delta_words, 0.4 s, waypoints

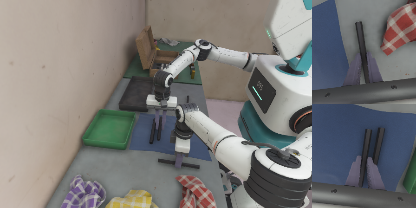R 45 588 631, 1 100 0, -99 1 11, 16. L 116 608 442, 0 100 0, -16 0 -99, 16. Base. Camera 624, 2 58 81, 100 -4 0

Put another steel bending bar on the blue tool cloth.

R left 2 down 17 near 2 tipaway 0 close 6 L right 0 tipaway 0 close 8 B500500500
